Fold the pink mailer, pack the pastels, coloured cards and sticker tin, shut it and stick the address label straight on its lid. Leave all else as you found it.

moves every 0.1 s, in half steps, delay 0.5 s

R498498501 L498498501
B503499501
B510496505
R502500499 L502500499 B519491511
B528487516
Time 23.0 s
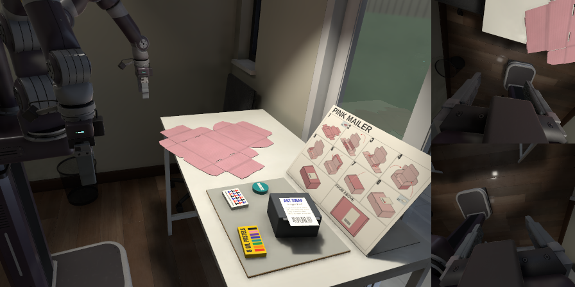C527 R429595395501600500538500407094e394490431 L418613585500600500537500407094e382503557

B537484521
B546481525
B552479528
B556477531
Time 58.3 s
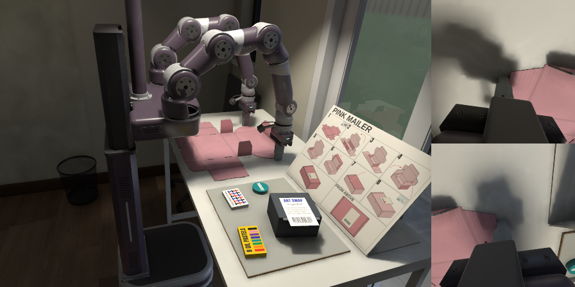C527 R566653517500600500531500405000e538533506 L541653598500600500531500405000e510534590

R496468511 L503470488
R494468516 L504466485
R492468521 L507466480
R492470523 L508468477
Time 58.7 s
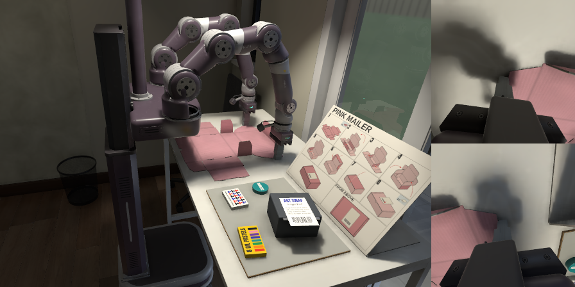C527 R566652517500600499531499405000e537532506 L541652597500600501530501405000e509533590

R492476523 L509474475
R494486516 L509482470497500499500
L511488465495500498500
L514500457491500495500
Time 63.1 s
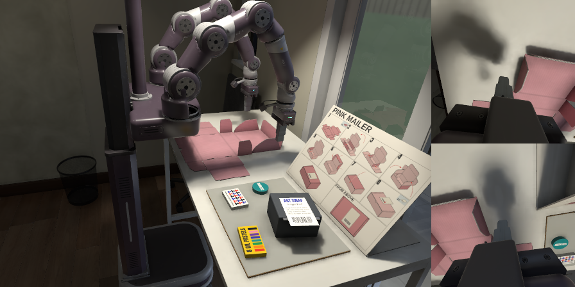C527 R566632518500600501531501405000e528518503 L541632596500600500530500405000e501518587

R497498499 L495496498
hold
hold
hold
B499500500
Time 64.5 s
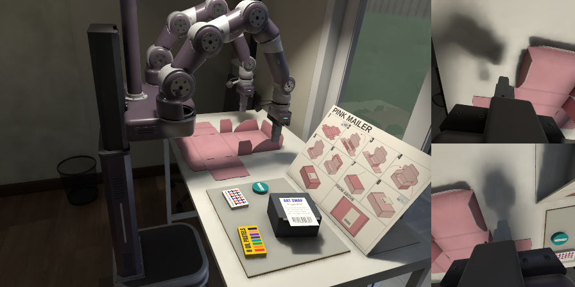C527 R558632516500600500531500405000e520517500 L533632594500600500530500405000e492517584

B461499502
B473499501
B486500501
hold
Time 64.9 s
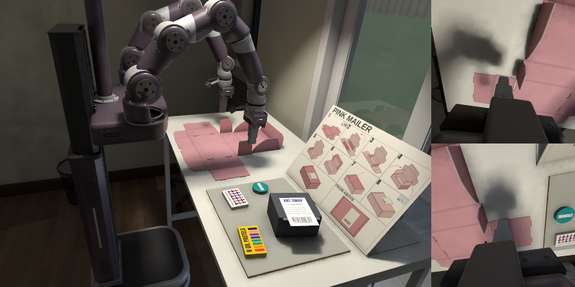C527 R534631508500600500532500405000e497517493 L508631586500600500531500405000e468518577

hold
hold
hold
hold
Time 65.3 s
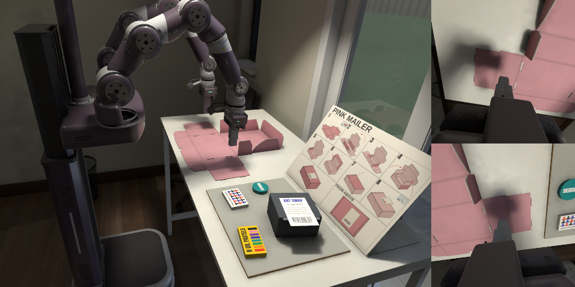C527 R517631503500600500533500405000e480518488 L490631581500600500532500405000e451518571

hold
hold
hold
R506502463 L484502533
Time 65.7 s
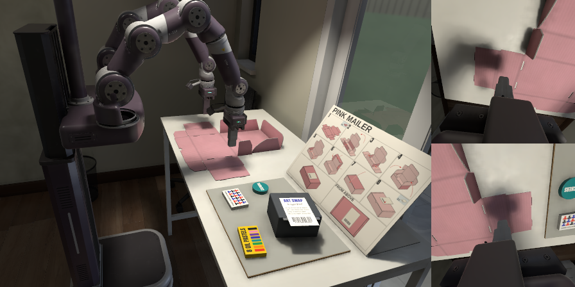C527 R517632503500600500533500405000e480518488 L491632581500600500532500405000e451518571

R515510428 L468510568
R535532415500502500500 L475534589
R552558419 L492558597
R552576430 L499576590
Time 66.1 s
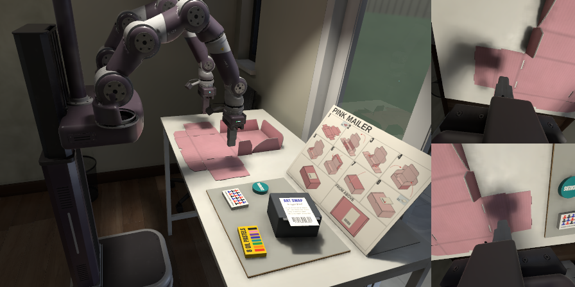C527 R516632503500600500533500405000e479517488 L490631581500600500532500405000e450518571

R540578446 L500578570
R520556470 L496556537
R502528490 L495528509
R497512497 L496514500
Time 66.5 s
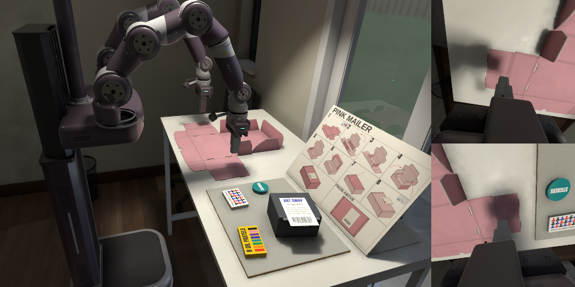C527 R521635491500600501532501405000e484520481 L486635593500600499532499405000e450520579

R497508499 L497508499
R500508500 L500506500
R501506502 L500506500
R500504500 L499506498500502500500
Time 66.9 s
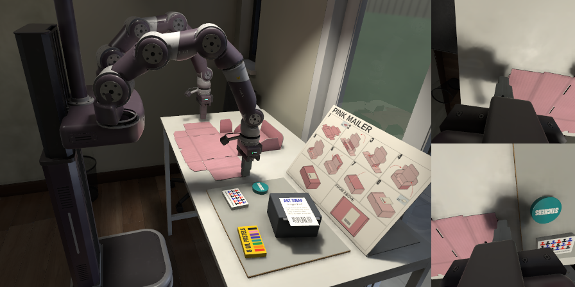C527 R530650480499600500532501405000e493534474 L487650608499600499532499405000e453534590

R497504499 L497504499
hold
hold
R497502499 L501502497
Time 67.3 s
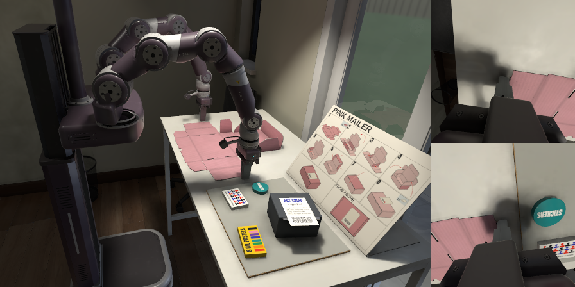C527 R529653480500600500532500405000e494536474 L486653608500600500532500405000e454536590

R495500498500502500500 L503500497
R494500502 L506500493
R494500507 L504500489
R495500509 L502500488
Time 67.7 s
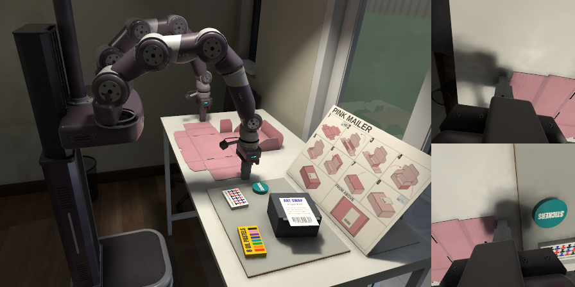C527 R530653480500600500532500405000e494536474 L487653608500600500531500405000e454537590

R494500511 L502500488
R494496511 L502496488
R494492511 L502492488
R494484511 L499484487
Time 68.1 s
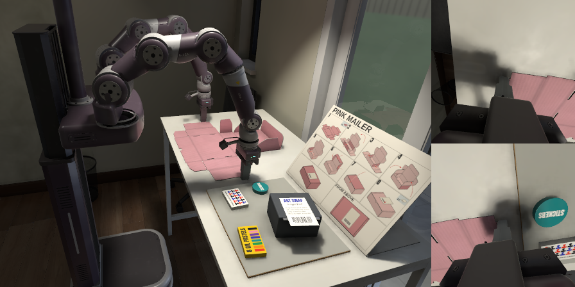C527 R529653480500600500531500405000e494536475 L488653607500600500531500405000e455537590

R492478512 L499478487
R491470515503500503500 L502470484
R490466517 L502466480
R490464522 L505464476
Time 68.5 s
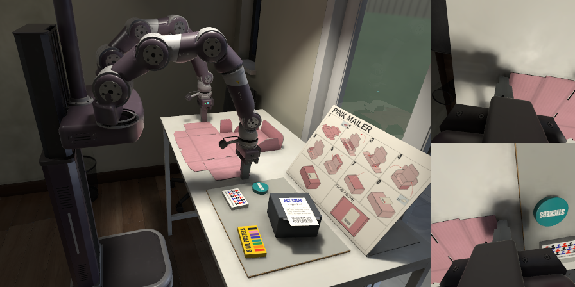C527 R529653481501600499531499405000e494536475 L488653607499600501531501405000e455537589

R488466527 L507466471
R487470532 L507470466
R486476534 L509476466
R486482534 L509484466
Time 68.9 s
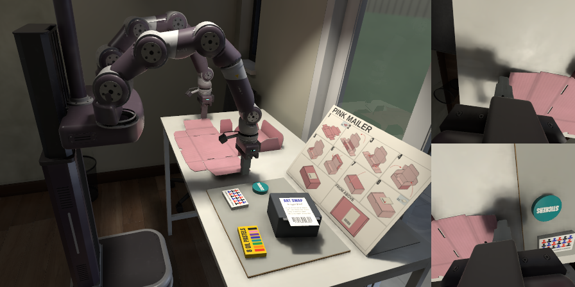C527 R529647482501600499531498405000e492532476 L488647606499600501531502405000e454533588

R486490534 L509490466
R487496532505500502500 L509496466495500498500
R492500523507500501500 L504504474
R503508488503500501500 L494514507
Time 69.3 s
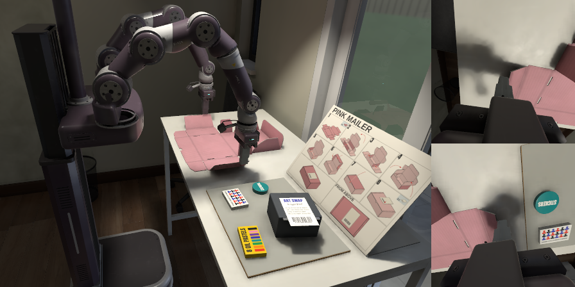C527 R527639486501600499531499405000e489526478 L490639601500600501531501405000e453527584

R514516452497500499500 L483520542503500501500
R517512438 L479512561
R515504439 L476504560
R509500459 L483500538
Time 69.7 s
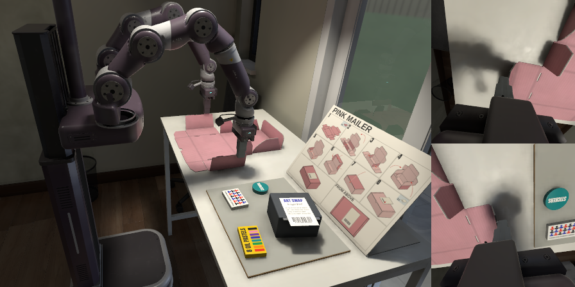C527 R525637493500600501531501405000e486524481 L492636595500600499531499405000e452524580

L493498514
hold
hold
hold
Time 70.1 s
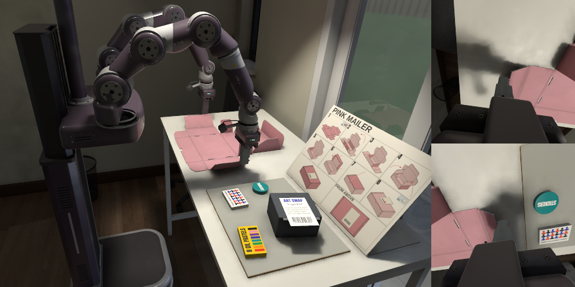C527 R528640484500600501531501405000e488526477 L489640604500600500531500405000e452526584

hold
R494468507500500500510 L468484487500520500500
R491442519500500500520 L441472473500542500500
R477450553 L432472449500558500500
R465474587500500500517 L437482425498566501500
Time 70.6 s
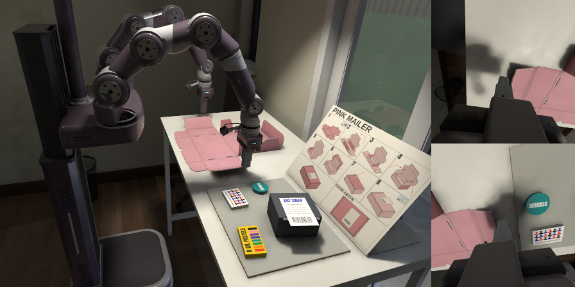C527 R529640480500600500531500405000e489526474 L488640607500600500531500405000e451527587

R461492602 L448498405498568501500
R464500603500500500516 L461510393498568501500
R463502605 L464514387499568503500
R460500604500500500517 L464512385498568501500
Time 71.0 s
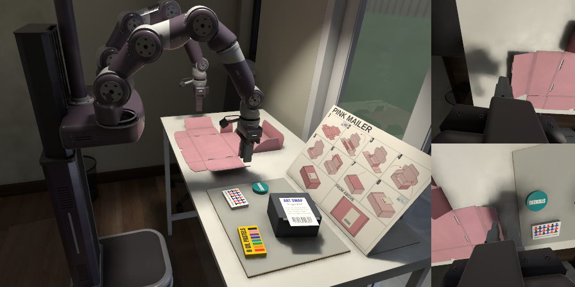C527 R528633484500600500531500405020e486522475 L480636603500600501512501401000e447522586

R458500605 L463512383498568501500
R459506602503500501516 L464512385498568501500
R465528591 L464514385498568501500
R472554573503498501508 L466520391498566501500
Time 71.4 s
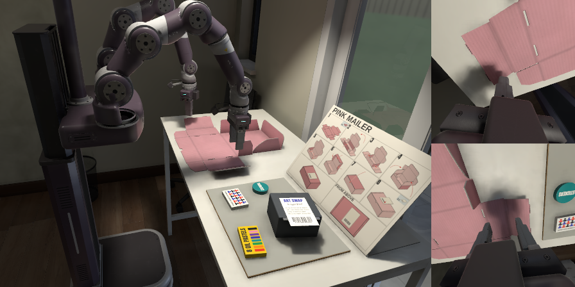C527 R520631505500600499531499405053e481519487 L469637582500600500461500408000e444515575

R483578542e506532528 L473540412498552501500e508534433
R494584516e514530518 L481558441497534499500e511554454
R499564503e516530513 L489550470497516499500e511548476
R500536500 L496532491
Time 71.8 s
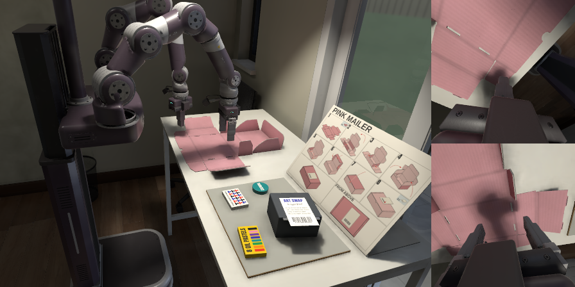C527 R512632527500600499531499405086e476521500 L462640558500600501421501438000e445515560

R500518500 L497516499
R497510499 L497510499
R497506499 L497506499
R500504500 L499506498
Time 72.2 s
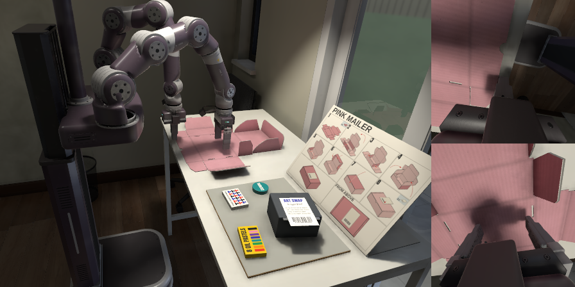C527 R508648535500600500532500405094e478532510 L457649542500600500405500467000e446522545

R500504500 L499506498
R500506500e503504501 L498504501e496506500
hold
Re495510498 Le500502500
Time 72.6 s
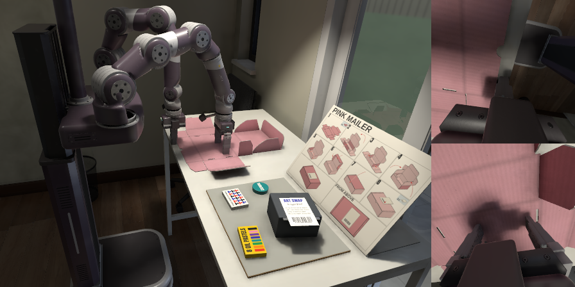C527 R509652535499600500532500405094e480536511 L457653542500600500405500468000e448526544

hold
hold
hold
R499514498e502506504 L497502503500502500500e493504503
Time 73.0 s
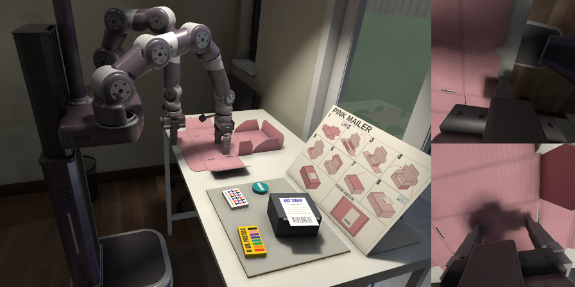C527 R509652535500600500532500405094e481536511 L457653542500600500405500468000e448527544

R499522498e505516507 L494500507
Re507520506 L501500508
R499524498 L515500509
L519500509
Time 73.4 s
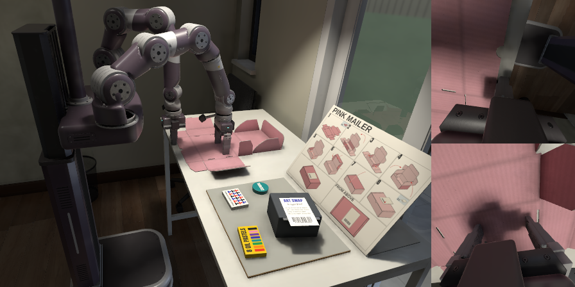C527 R509652535500600500532500405094e480537511 L457653542500600500405500468000e448527544

Re505518507 L518500507e492502508
L515496504
L515492504
R497524497498500501500 L514484503
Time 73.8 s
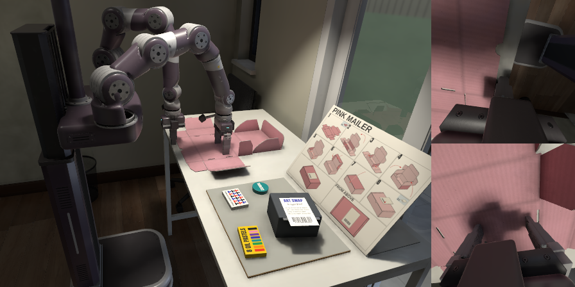C527 R509652535500600501532501405094e481537511 L457653543500600500405500469000e447527545

R497524497 L516478502
L519474503
L521472504
L524472505
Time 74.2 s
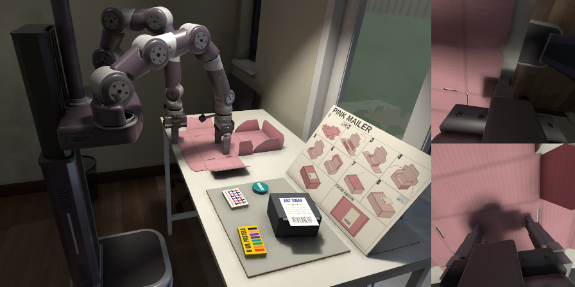C527 R509652535500600501531501405094e481537511 L458653544499600500405499469000e446528547

L526472504
L530472504
L530474504
L533476505
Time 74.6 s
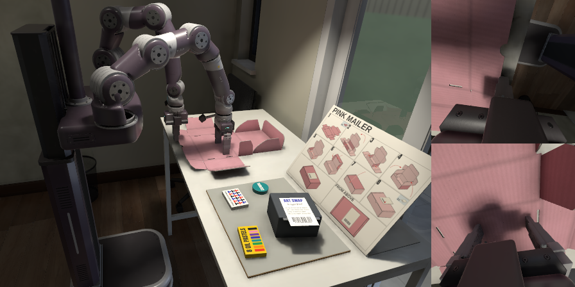C527 R509652535500600501531500405094e481537511 L459649544499600500405499469000e445525547

L533480505
L535482507
L538486508
L544494512
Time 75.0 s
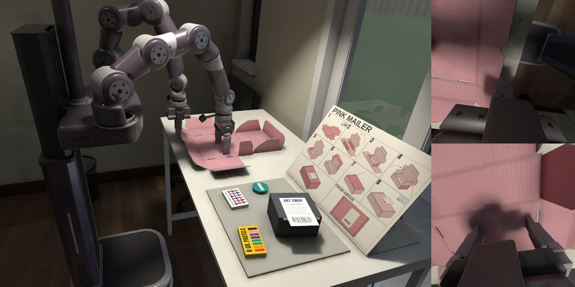C527 R509652535501600501531501405094e481537511 L462643545498600500405498469000e443520549

L551502513
L552510515
L552518515
L548518514
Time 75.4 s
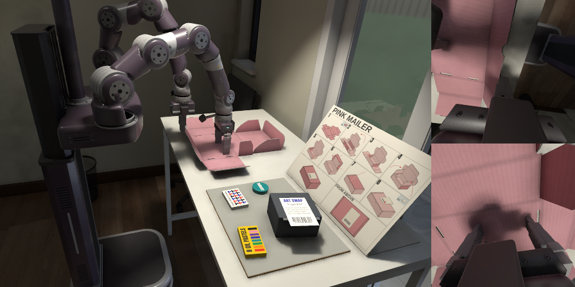C527 R509652535501600501531500405094e481537511 L466638547499600500405499469000e442517550

L540526513
L533530512
L529530512
L524532509
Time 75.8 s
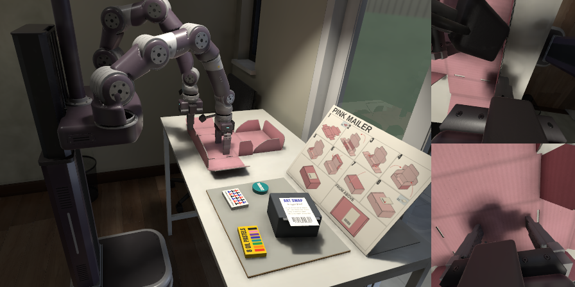C527 R509652535501600501531501405094e481537511 L476638549499600500405499469000e444519552

L518534507
L517538508
L516542506
L511538506
